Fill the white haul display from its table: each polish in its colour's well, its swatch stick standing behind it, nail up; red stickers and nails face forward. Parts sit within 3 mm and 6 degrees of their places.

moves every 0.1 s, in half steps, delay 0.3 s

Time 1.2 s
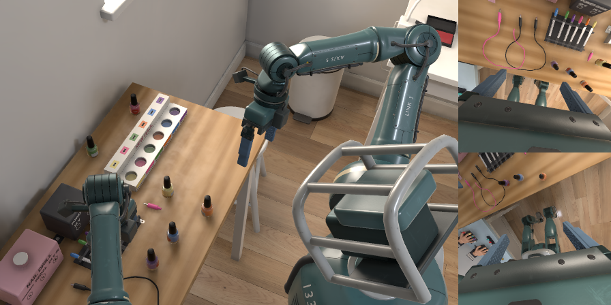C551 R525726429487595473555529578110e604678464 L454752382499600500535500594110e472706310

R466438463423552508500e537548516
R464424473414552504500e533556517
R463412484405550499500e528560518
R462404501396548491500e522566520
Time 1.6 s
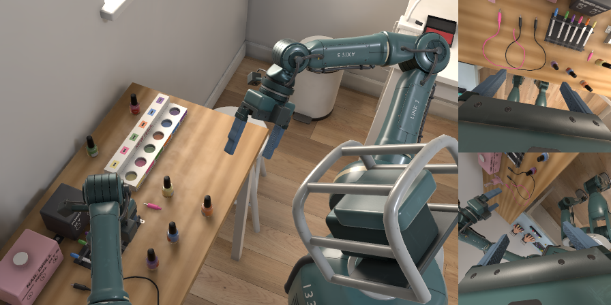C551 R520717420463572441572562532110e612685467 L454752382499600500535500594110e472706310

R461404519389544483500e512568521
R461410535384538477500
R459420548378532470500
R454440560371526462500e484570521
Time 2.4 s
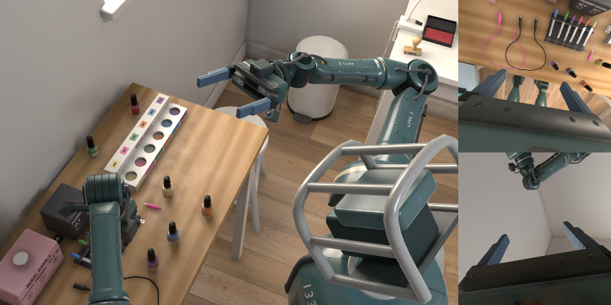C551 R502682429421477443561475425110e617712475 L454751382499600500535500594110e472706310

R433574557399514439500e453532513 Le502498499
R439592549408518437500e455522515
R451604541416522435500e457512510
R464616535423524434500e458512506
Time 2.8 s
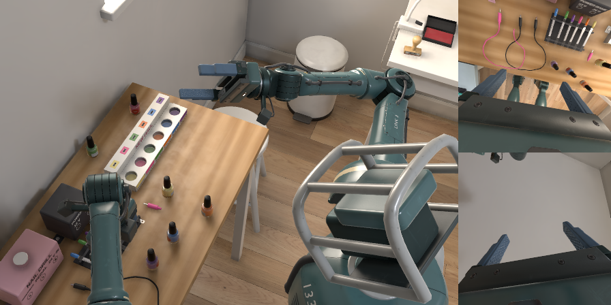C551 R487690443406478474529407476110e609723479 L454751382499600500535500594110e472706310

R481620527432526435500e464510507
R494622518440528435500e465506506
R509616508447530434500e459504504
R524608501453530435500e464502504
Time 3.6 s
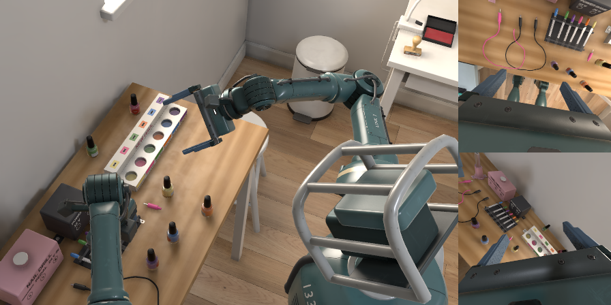C551 R481737453419559498458444572110e592728482 L454752382499600500535501594110e472706310

R559552487485524448500e467496499
R561542488490520451500e473494499
R558530491494518455500
R552522493495516460500
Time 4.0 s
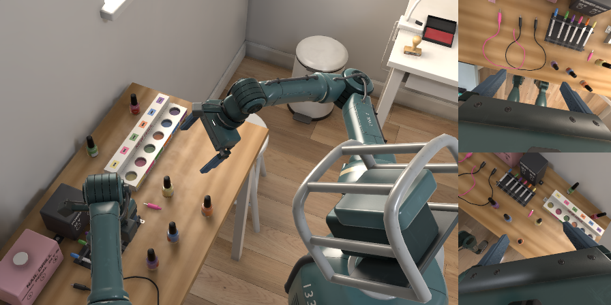C551 R492753450450587498457478588110e585728482 L454752382499600500535500594110e472706310

R547516494499514464500
R541510496501512470500
R536504499502510475500
R527502498500506479500
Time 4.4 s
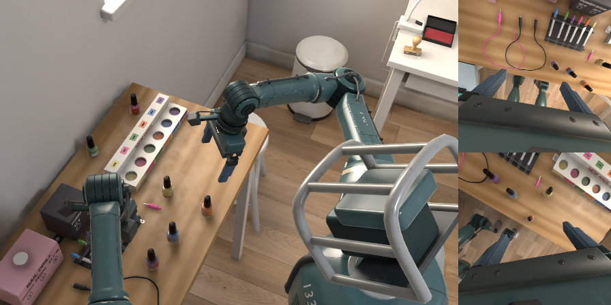C551 R504759448479598498465495594110e580727482 L454752382499600500535500594110e472706310

R520500499500504484500e492492499
R513500500501504492500e497490500
R508500501502502496500
hold
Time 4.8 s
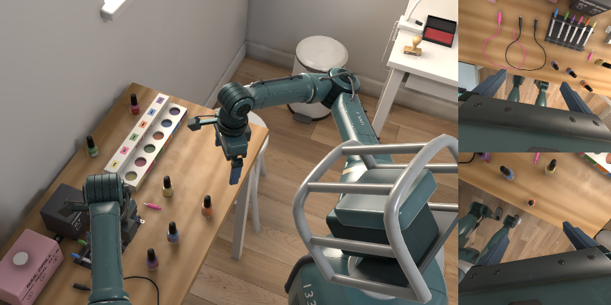C551 R511760447497600499471500596110e577727482 L454752382499600500535500594110e472706310

R500500500
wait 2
R497518503498494504460
R491540505496486508460
R488562507491470518460
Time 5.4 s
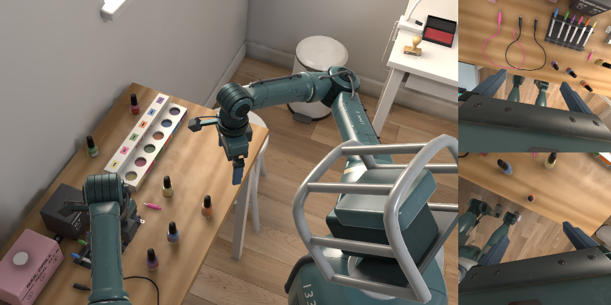C551 R513760447500600500472500596110e576725482 L454752382499600500535500594110e472706310

R485576510486456527460
R486580512483450530460
R488574510483452527463
R489560509487464522500
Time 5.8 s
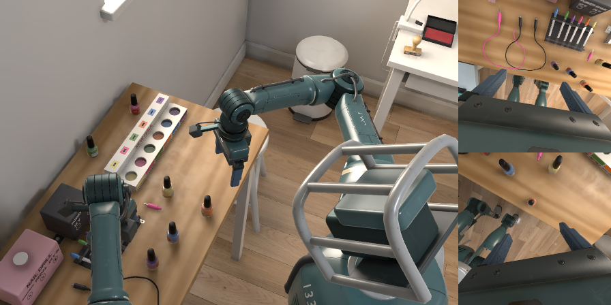C551 R511767448493600496461501592092e581728482 L454752382499600500535500594110e472706310

R491546508489474515500
R494532505494486508500
R497522503497494503500
R500512500
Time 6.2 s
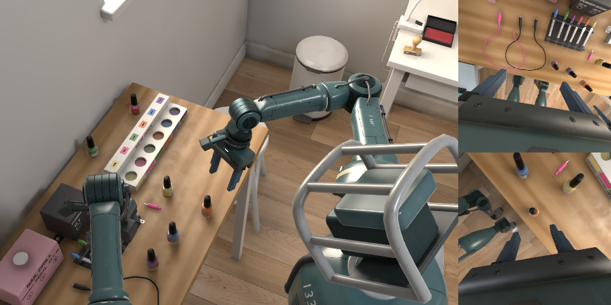C551 R509783450478596480433500574056e593731482 L454752382499600500535500594110e472706310

R499504498
hold
hold
hold
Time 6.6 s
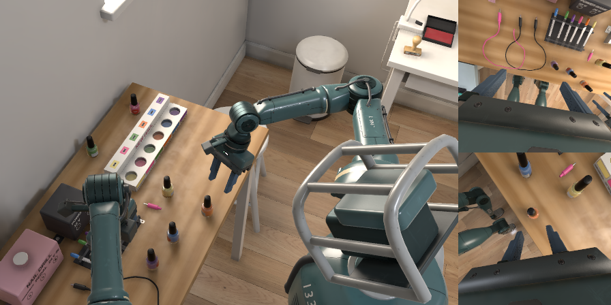C551 R508788451477594475428501569046e593732482 L454752382499600500535500594110e472706310

R489500491
R478504477502500499500
R468514465505500496500
R465524461506500495490
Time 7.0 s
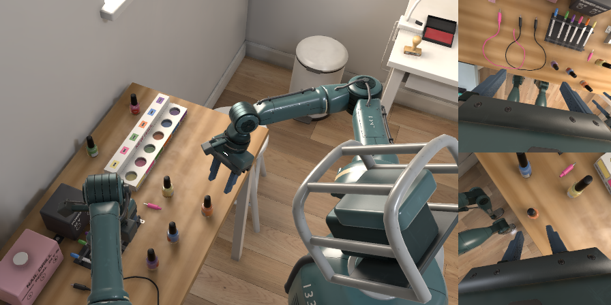C551 R508788451477594475428501569046e593732482 L454752382499600500535500594110e472706310

R474528472505500496500
R487528488502500499485e477504498
R496518495e492500499
R499508498
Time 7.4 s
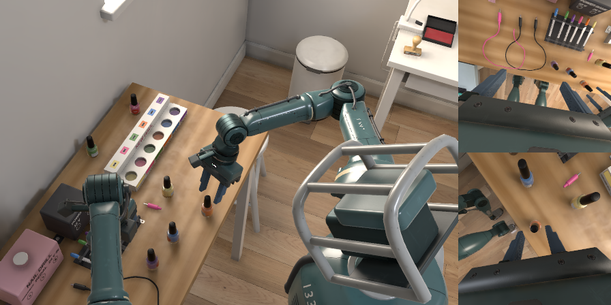C551 R501792444479595478428500569038e584736481 L454752382499600500535501594110e472706310

hold
hold
R500500500500500500472
hold
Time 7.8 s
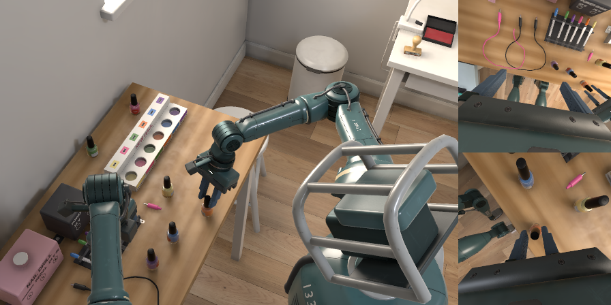C551 R500795443480595478428500569028e581737481 L454752382499600500535500594110e472706310

hold
hold
hold
hold
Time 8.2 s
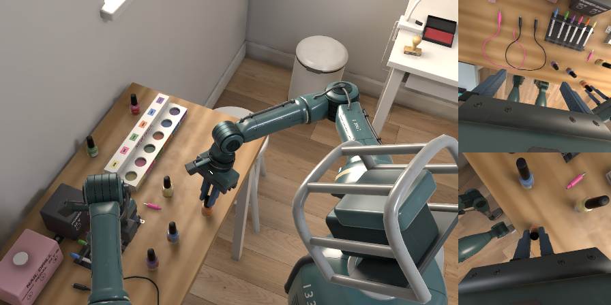C551 R500795443480595478428500569017e581737481 L454752382499600500535500594110e472706310

R501482502
R500464506500502500500
R499448527500520500500
R497438549500542500500
R497440562500554500500
R497448562498554501500
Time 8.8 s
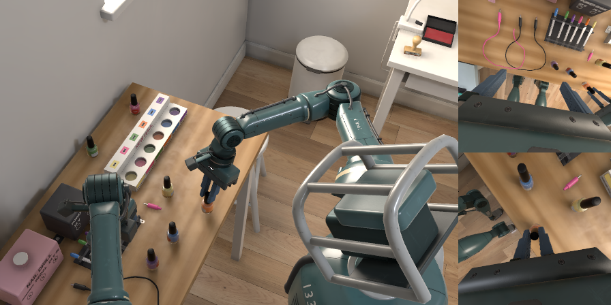C551 R500791444479595479429500571017e581736481 L454752382499600500535500594110e472706310

R497462552498542501500
R499472540500528500500
R501484523
R499492511500504500500
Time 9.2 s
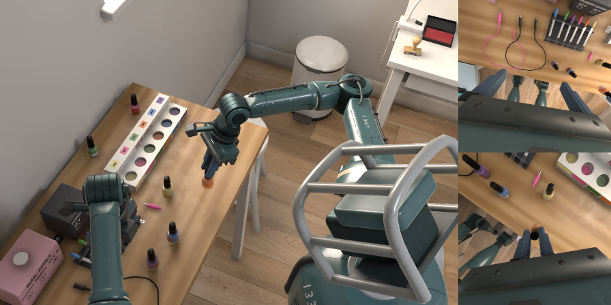C551 R499778456472595488461501592017e586732482 L454752382499600500535500594110e472706310

hold
hold
hold
B503499500
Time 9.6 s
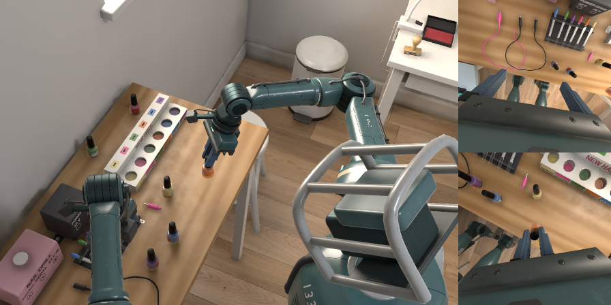C551 R499776461472595490469501595017e588730482 L454752382499600500535500594110e472706310

B513496500
B528492500
B542489501
B551486501
B555484501
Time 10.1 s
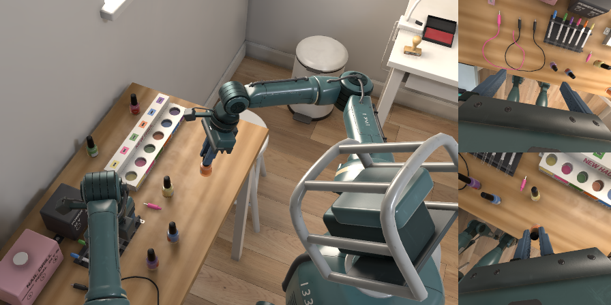C551 R497775463471595490469500595017e586730483 L452751384499600500535500594110e471706311

B556484500
B553486500
B545488500
B533491501
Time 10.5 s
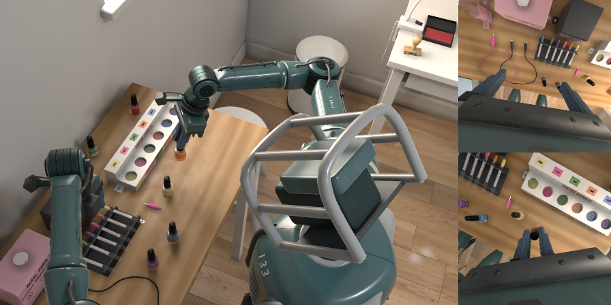C551 R477776476472595490469501595017e568730496 L433752397499600500534500594110e453706323

B519494501
hold
hold
hold
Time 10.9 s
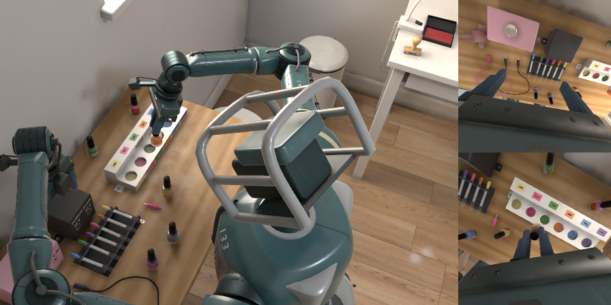C551 R462776487472595490468501595017e551731508 L417752408500600499534501594110e437706335

hold
hold
hold
hold
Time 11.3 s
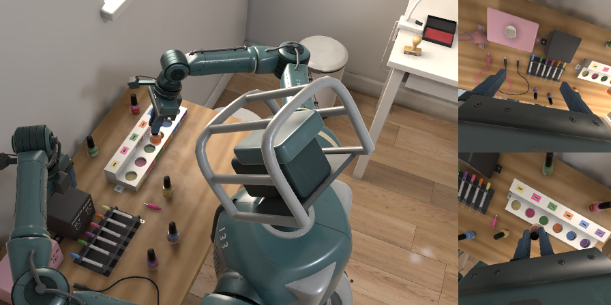C551 R462775487472595490468501595017e550730509 L418751408499600500534500594110e436706336

R500486503
R499476511500506500500
R501490536500524500500
R502514558500542500500
R501532567498550501500
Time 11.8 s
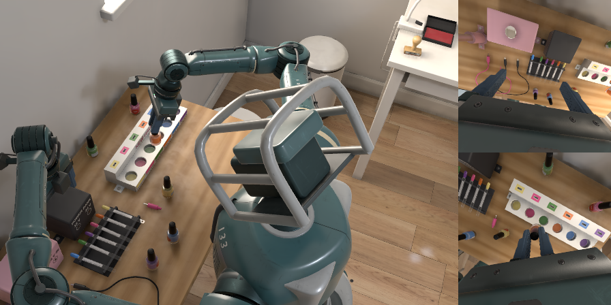C551 R462775488472595490468501595017e550730509 L417752408499600500534500594110e436706336

R502540561500550500500
R503542547500542500500
R500540531500528500500
R500532518500514500500
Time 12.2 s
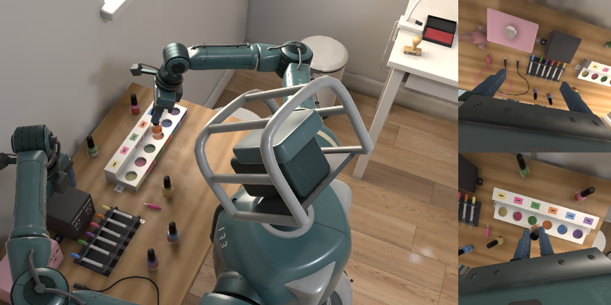C551 R462776498470595497494501600017e553730509 L417752408499600500534500594110e436706336

R499522506
R501512502
hold
R500500500
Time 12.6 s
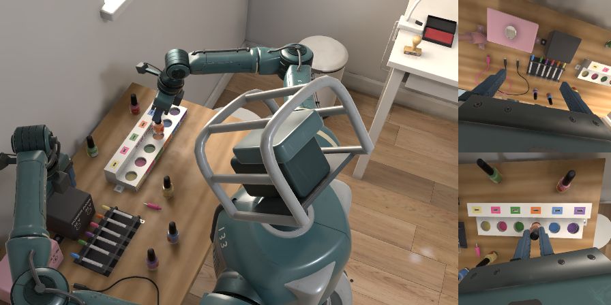C551 R462785506470595504517502599017e553732509 L417752408499600500534500594110e436706336

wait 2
R497502497500502500500
R496504495
R496508495
R496510498
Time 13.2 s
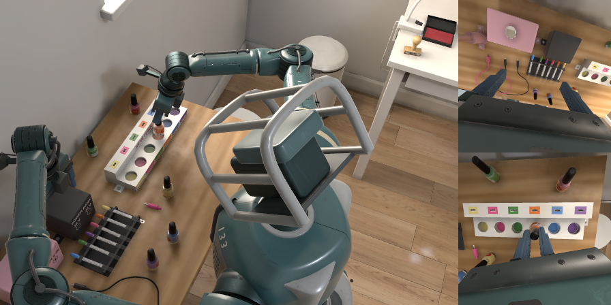C551 R462786506470595504517501599017e553732509 L417752408499600500534500594110e436706336

R499516498
R499522498
R500522500
R500518500
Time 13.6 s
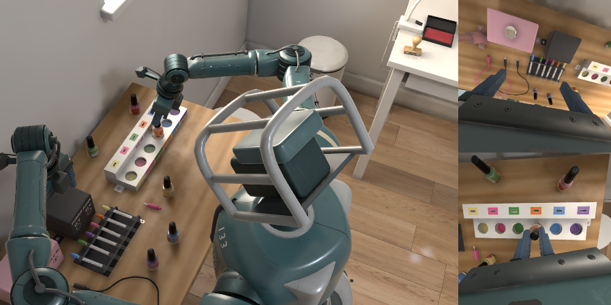C551 R461788505470595504518501598017e552733509 L417752408499600500534500594110e436706336

R500510500
R499504498
R500502500
hold
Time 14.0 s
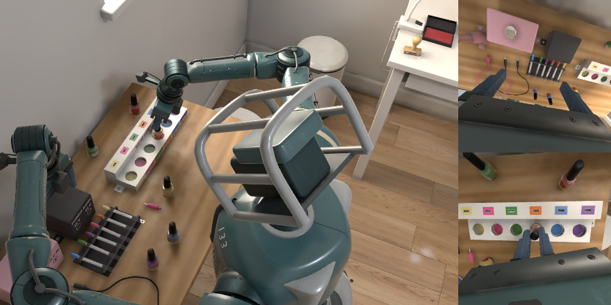C551 R461792505470595504518501598017e552734509 L417752408499600500534500594110e436706336

hold
R500502500500500497513
hold
R500502500500500500500
R500500500
hold
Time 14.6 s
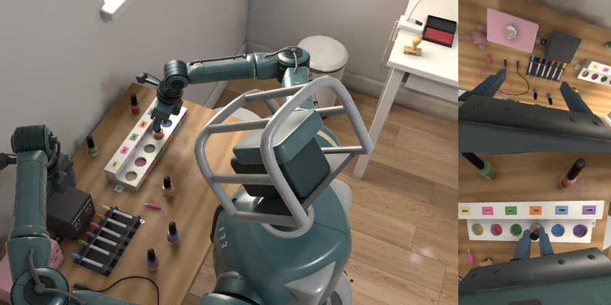C551 R461793505471596504518501598020e552734509 L417752408499600500534500594110e436706336

hold
R500480500500500500516 L504500483500498500500
R498460504500504500500 L509500461500494500500
R485444528501520502500 L516498429500476500500
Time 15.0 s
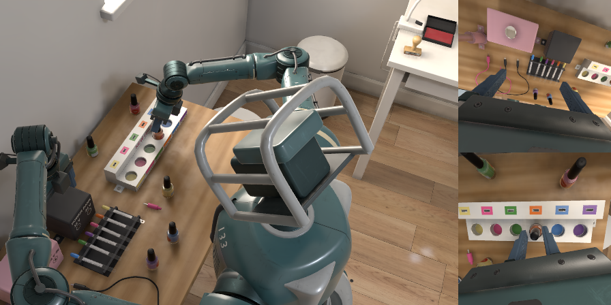C551 R461793505471596504518501598030e552734509 L417752408499600500534500594110e436706336

R470444554503538503500 L521500404500460500500
R460476570503552503500e457500499 L524500389499448498500
R458512574503556503500e451504497 L526500382500440497500
R464528564503546503500 L528500380500438497500
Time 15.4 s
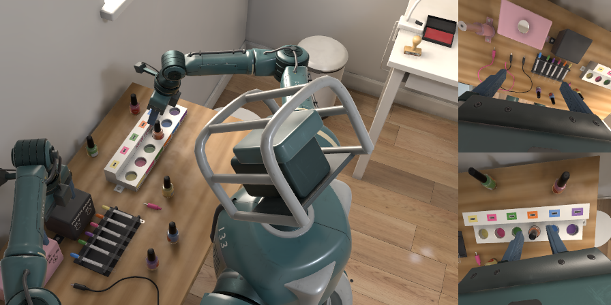C551 R459784509471595508528501596046e551733509 L420751397499600500523500597110e435706327

R473524549503532503500 L529500382499440498500
R483520533503518503500 L527500394499450498500
R490514519 L519500411499462498500
R496510508 L514500436499476498500e531504443
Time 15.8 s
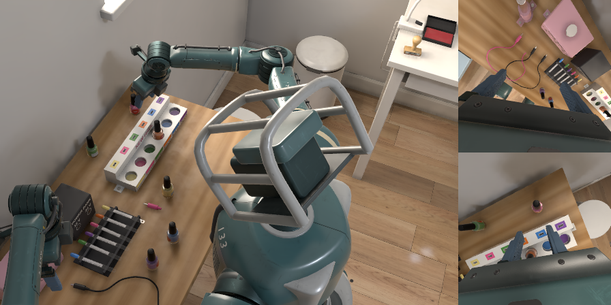C551 R451786523474595519560500580046e541734508 L426751372500600501480499598110e438706302

R498506504500500500500 L511500460e522500464
L506500479
L501500492
L500500497
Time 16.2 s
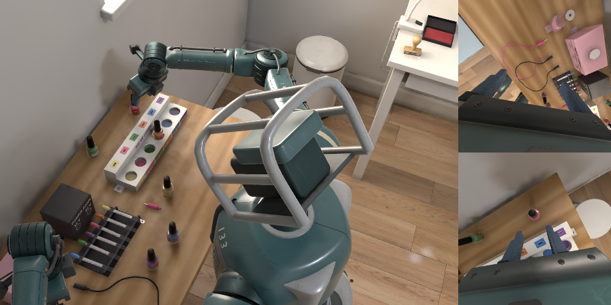C551 R449788527474594521564500577046e538735508 L430751355500600501457499590110e446708284

hold
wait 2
R488500510500500497500
R477504522499500496500
R466520528498500494500
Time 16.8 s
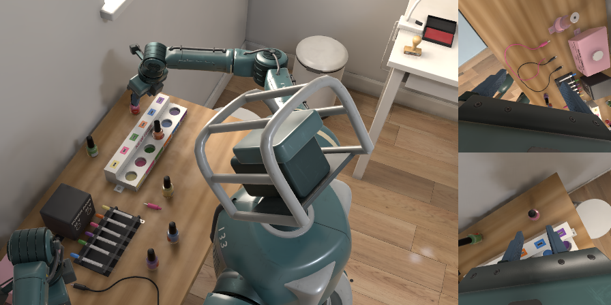C551 R449788527474594521564500577046e538735507 L430751353500600500457500590110e447709281

R465538529498500494490
R475540521497500497500
R489532509499500498482
R500520503 L500500500
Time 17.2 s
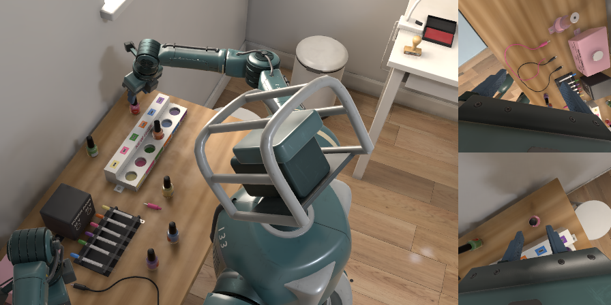C551 R445790531477595520564499577046e531736506 L430751353500600500457500590110e447709281

R500510500
hold
hold
R500500500500500500472
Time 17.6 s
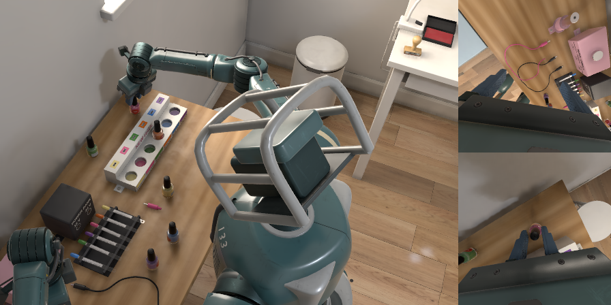C551 R441797534478596519564499577027e525739504 L430751353500600500457500590110e447709281

hold
hold
hold
hold
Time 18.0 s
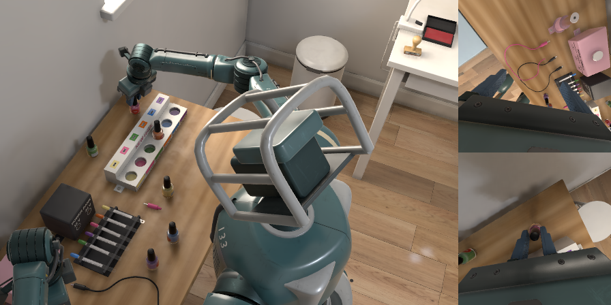C551 R441797534478596519564499577019e525739504 L430752353500600500457500590110e447709281

hold
R500482500
R502460496500496500500
R505430475500480500500
R510414447500462500500
R516424413498446501500
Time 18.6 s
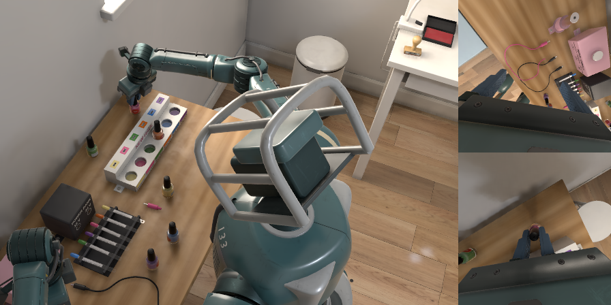C551 R441796534478596519564499577018e525739504 L430752353500600500457500590110e447709281

R522450386498434501500
R524476370498428501500e539492509
R526494366497428500500e528496505
R525510367497430500500e515500503
